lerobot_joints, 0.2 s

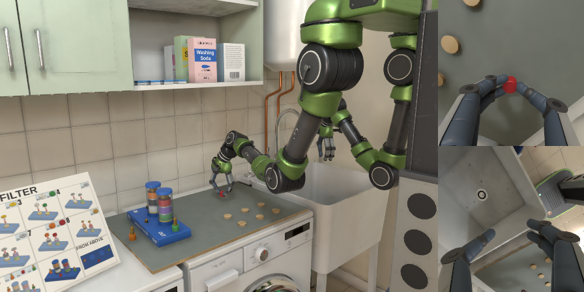R joints 7 1 137 -14 -99 -165, 444 -295 190, 0 0 -100, -87 49 0, 52, tips 0 -35 145, 12 34 147, -12 34 146. L joints -14 23 82 -28 -76 -136, 651 129 65, 0 0 -100, 86 51 0, 12, tips 0 16 144, 12 -13 146, -12 -15 146. Torso joints 670. Base. Camera -408 932 546, 78 -59 -21, -60 -80 -3
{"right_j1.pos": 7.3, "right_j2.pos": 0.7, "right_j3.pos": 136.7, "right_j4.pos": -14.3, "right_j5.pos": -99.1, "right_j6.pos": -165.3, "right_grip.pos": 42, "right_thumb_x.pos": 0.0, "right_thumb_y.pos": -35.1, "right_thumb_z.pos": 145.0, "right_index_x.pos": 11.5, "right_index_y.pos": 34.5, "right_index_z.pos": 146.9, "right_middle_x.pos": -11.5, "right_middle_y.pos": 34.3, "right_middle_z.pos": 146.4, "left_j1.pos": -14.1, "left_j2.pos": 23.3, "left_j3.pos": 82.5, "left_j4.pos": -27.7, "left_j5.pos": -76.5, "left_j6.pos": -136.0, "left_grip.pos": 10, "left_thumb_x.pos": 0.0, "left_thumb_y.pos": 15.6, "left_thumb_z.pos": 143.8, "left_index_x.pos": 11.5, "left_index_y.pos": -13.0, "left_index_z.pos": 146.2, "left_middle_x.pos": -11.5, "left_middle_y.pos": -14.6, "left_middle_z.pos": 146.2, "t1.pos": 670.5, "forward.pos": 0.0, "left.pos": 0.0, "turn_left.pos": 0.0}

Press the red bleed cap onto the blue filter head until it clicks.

{"right_j1.pos": 7.3, "right_j2.pos": 0.6, "right_j3.pos": 136.8, "right_j4.pos": -14.3, "right_j5.pos": -99.2, "right_j6.pos": -165.4, "right_grip.pos": 42, "right_thumb_x.pos": 0.0, "right_thumb_y.pos": -35.3, "right_thumb_z.pos": 145.0, "right_index_x.pos": 11.5, "right_index_y.pos": 35.3, "right_index_z.pos": 146.9, "right_middle_x.pos": -11.5, "right_middle_y.pos": 34.6, "right_middle_z.pos": 146.5, "left_j1.pos": -15.0, "left_j2.pos": 21.4, "left_j3.pos": 91.4, "left_j4.pos": -26.3, "left_j5.pos": -77.6, "left_j6.pos": -142.8, "left_grip.pos": 0, "left_thumb_x.pos": 0.0, "left_thumb_y.pos": -7.7, "left_thumb_z.pos": 132.2, "left_index_x.pos": 11.5, "left_index_y.pos": 5.5, "left_index_z.pos": 137.5, "left_middle_x.pos": -11.5, "left_middle_y.pos": 4.9, "left_middle_z.pos": 137.3, "t1.pos": 670.5, "forward.pos": -0.2, "left.pos": 0.1, "turn_left.pos": 0.0}
